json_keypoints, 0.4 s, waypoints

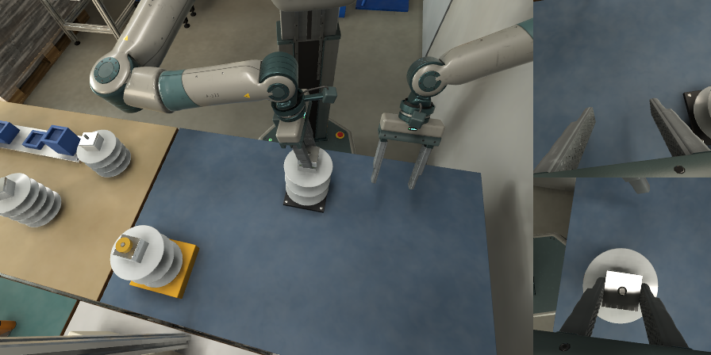R 506 -52 227, 6 24 -97, 97 -26 0, 49. L 572 159 180, 48 -13 -87, -25 -97 0, 80. Camera 909 -105 875, -47 -8 -88, 2 100 -10
{"right": {"points": [499.1, -80.1, 343.8, 473.0, -42.9, 227.6, 539.2, -60.7, 227.3]}, "left": {"points": [514.1, 174.4, 283.7, 559.5, 110.5, 179.9, 584.9, 207.1, 179.7]}}

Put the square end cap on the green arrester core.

{"right": {"points": [498.5, -80.2, 330.0, 477.4, -44.2, 213.7, 534.0, -59.3, 213.5]}, "left": {"points": [514.3, 174.4, 283.6, 559.6, 110.5, 179.9, 585.0, 207.1, 179.6]}}
